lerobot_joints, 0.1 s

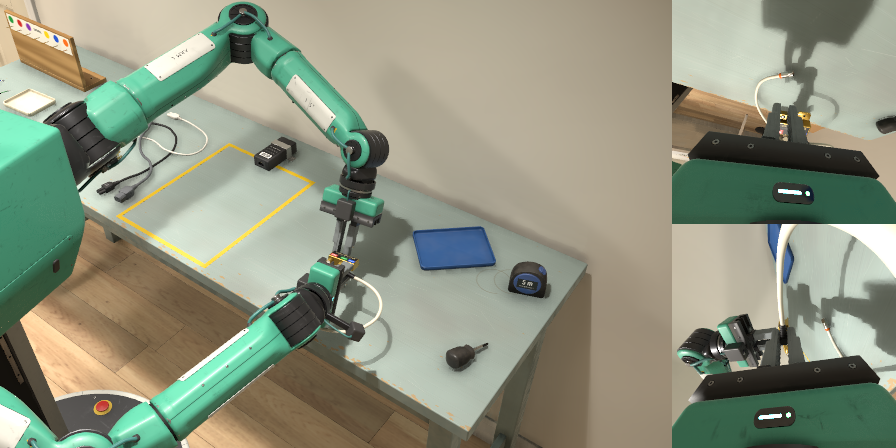R joints 59 -8 -71 69 -87 34 -128, 551 367 911, -3 95 -30, -6 -31 -95, 11. L joints -50 107 35 102 -56 65 -76, 512 429 897, -2 -42 -91, 100 2 -4, 11. Torso joints 571. Camera 991 -479 1836, -36 67 -65, 88 47 -1
{"right_j1.pos": 59.2, "right_j2.pos": -8.4, "right_j3.pos": -71.3, "right_j4.pos": 69.0, "right_j5.pos": -86.6, "right_j6.pos": 34.0, "right_j7.pos": -128.4, "right_grip.pos": 10, "left_j1.pos": -50.0, "left_j2.pos": 107.3, "left_j3.pos": 34.7, "left_j4.pos": 101.7, "left_j5.pos": -56.3, "left_j6.pos": 65.3, "left_j7.pos": -75.6, "left_grip.pos": 10, "t1.pos": 571.4}

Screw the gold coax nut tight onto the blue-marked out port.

{"right_j1.pos": 59.4, "right_j2.pos": -8.3, "right_j3.pos": -71.6, "right_j4.pos": 69.4, "right_j5.pos": -86.8, "right_j6.pos": 33.6, "right_j7.pos": -121.8, "right_grip.pos": 0, "left_j1.pos": -50.0, "left_j2.pos": 107.3, "left_j3.pos": 34.7, "left_j4.pos": 101.8, "left_j5.pos": -56.3, "left_j6.pos": 65.2, "left_j7.pos": -75.5, "left_grip.pos": 0, "t1.pos": 571.4}
